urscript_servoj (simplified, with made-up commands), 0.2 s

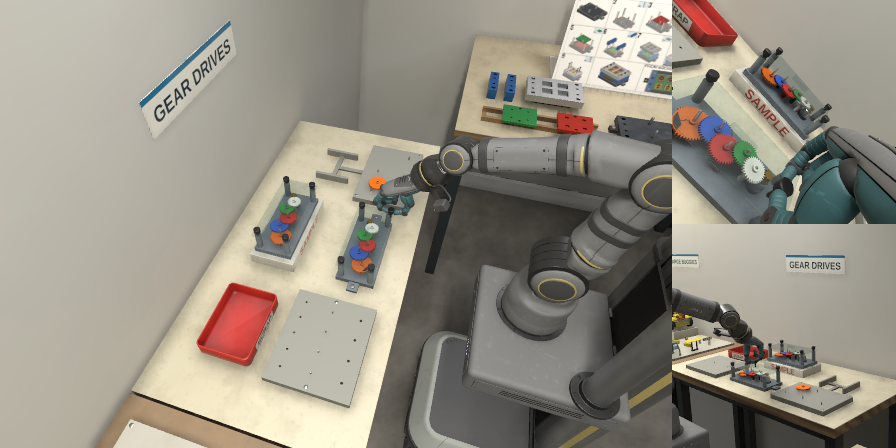R joints 4 -20 -11 133 13 30 -26, 406 -59 91, 4 0 -100, 100 1 4, 3, tips 15 28 89, 15 50 91, 5 37 53. Torso joints 386. Base. Camera 317 586 791, 21 -62 -75, -95 -31 -1
servoj([0.0692, -0.3489, -0.2003, 2.3155, 0.2329, 0.5175, -0.4577])
rq_move(246)
set_thumb([0.015, 0.028, 0.089])
set_index([0.015, 0.050, 0.091])
set_middle([0.005, 0.037, 0.053])
set_torso([0.386])
set_base([0.000, 0.000, 0.0000])

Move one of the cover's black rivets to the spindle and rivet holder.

servoj([0.1216, -0.4304, 0.0689, 2.3723, 0.1347, 0.5171, -0.1554])
rq_move(255)
set_thumb([0.016, 0.038, 0.085])
set_index([0.017, 0.041, 0.086])
set_middle([0.005, 0.037, 0.052])
set_base([0.000, 0.000, 0.0002])
